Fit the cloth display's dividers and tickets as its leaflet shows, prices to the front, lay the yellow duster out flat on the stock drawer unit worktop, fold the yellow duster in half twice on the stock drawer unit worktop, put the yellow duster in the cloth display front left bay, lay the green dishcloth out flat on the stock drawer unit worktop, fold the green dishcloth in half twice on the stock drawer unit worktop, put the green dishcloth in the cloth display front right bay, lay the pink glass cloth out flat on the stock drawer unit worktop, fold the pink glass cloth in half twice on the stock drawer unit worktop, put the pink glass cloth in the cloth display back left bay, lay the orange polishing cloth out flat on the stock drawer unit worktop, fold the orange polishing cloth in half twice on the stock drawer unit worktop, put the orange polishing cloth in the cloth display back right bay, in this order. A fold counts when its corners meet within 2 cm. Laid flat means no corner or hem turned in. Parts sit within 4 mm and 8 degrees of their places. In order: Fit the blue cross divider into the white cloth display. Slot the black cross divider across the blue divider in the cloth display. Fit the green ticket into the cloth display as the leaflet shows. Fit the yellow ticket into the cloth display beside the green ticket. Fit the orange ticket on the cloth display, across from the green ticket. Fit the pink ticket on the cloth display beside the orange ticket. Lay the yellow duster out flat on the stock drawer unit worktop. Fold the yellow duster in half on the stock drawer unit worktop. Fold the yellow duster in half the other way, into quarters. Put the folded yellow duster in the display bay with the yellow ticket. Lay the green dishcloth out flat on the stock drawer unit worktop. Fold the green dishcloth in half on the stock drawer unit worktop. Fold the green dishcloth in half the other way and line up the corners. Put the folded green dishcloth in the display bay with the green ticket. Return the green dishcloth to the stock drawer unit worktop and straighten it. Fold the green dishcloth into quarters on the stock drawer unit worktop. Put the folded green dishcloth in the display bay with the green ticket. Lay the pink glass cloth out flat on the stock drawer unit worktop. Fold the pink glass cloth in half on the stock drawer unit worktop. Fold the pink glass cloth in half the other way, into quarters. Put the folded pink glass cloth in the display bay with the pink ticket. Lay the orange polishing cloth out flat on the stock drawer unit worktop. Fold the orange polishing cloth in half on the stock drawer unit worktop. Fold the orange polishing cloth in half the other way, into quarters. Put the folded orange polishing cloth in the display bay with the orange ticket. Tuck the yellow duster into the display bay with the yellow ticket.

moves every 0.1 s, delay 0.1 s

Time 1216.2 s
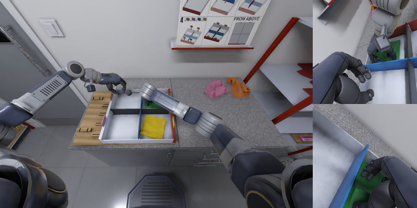C552 R486650374500600502499498600053t515513624i524580625m506581625r490540566l479539559e554604304 L449618364514598510417517447019t515470624i524436625m506436625r490460566l479461560e385574278 E500552

hold
R501500500
R501500502499501500500
hold
R501499501
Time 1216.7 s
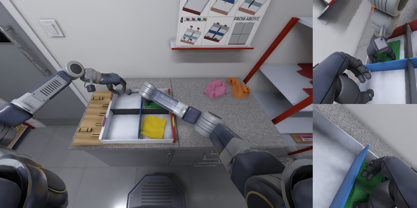C552 R486650375500600501500499600053t515513624i524580625m506581625r490540566l479539559e553603304 L449618364514598510417517447019t515470624i524436625m506436625r490460566l479461560e385574278 E500552

R501497501
R501495500
R501492499501499501500
R501489500502498501500t500503500i500497500m500497500
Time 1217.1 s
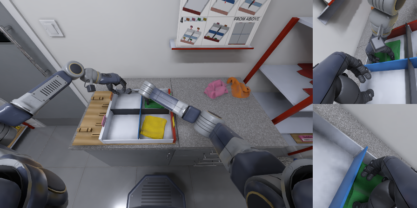C552 R486648375500600501499499600053t515513624i524580625m506581625r490540566l479539559e553603304 L449618364514598510417517447019t515470624i524436625m506436625r490460566l479461560e385574278 E500552

R501491501503496500500t501508500r500500499
R501493501505494500500t500504500i500497500m500497500
R501493502507493501500t500504500i500495500m500495500
R501492502509491501500t500507500i500491500m500491500
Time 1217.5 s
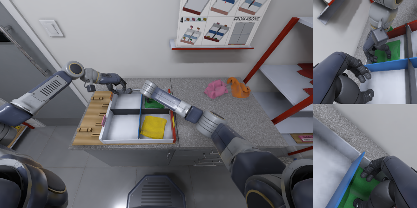C552 R486644376499600508491491599043t515518624i524576625m506577625r490540566l479539559e556603304 L449618364514598510417517447019t515470624i524436625m506436625r490460566l479461560e385574278 E500552

R501492503510490501500t500504500i500498500m500498500
R502492504510490502500t501514497i499494499m500494498r500500498l500500498
R502496504510490502500t500504500i500495500m500495500r500500501l501500500
R501500505509489503500t499508500i500491500m500490500l500500501
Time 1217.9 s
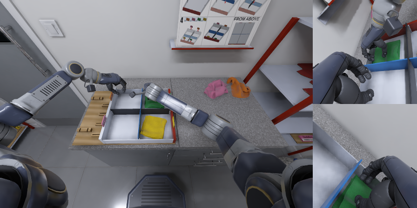C552 R486642379494597523477477594025t516529623i523569625m506569624r490540565l479539558e562606301 L449618364514598510417517447019t515470624i524436625m506436625r490460566l479461560e385574278 E500552

R501502505509489503500t499506502i501490501m500490501e514504494
R502502505508490503500t500505499i500497499m500497499r500500499l500500499
R502501504507492503500t502517495i499491497m499492497r500500497l500500498
R501501502505494502500t500503500i500495500m500495500r499500500l501500500
